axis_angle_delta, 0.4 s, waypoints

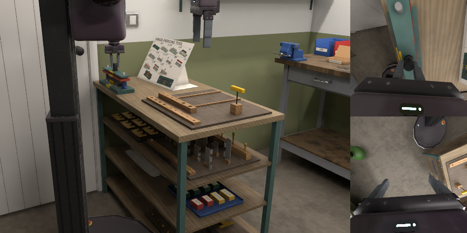R 337 -373 1235, 0 0 -100, 0 100 0, 110. L 99 730 957, 0 -1 -100, 100 10 0, 24. Base. Camera 80 -1381 1361, 17 93 -33, 98 -17 1

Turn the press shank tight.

right position: 0.0 0.1 0.0
left position: -0.2 0.4 0.0; rotation: 0.01 0.00 -1.00 55.0; gripper: 0.0
base: 0.1 0.0 0.0
